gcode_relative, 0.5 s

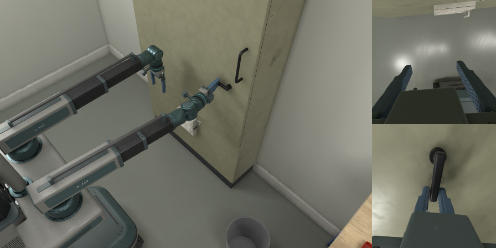R 889 -178 950, 97 23 -11, -10 -4 -99, 16. L 793 170 738, 0 0 -100, 0 -100 0, 80. Camera 81 -868 1981, 41 46 -79, 74 -68 -2

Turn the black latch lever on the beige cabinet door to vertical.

T1 G91 G1 X0.1 Y-2.0 Z-11.6 A-11.9 B0.2 C1.5 S0.0
